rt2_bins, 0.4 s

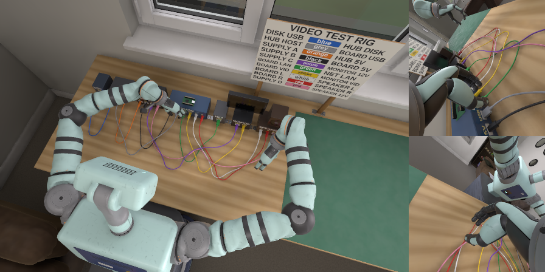R 471 -401 903, 0 0 -100, -84 53 0, 30, tips 13 18 104, 20 60 105, 6 61 105. L 607 16 850, 6 0 -100, 0 100 0, 27, tips 13 -20 105, 19 -59 105, 5 -59 105. Base. Camera 174 -251 1792, 36 11 -93, 26 -96 -1

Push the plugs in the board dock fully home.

0 128 128 128 128 128 128 160 128 128 128 128 128 128 128 128 128 139 122 116 128 126 123 187 128 123 127 128 129 128 128 130 128 128 128 128
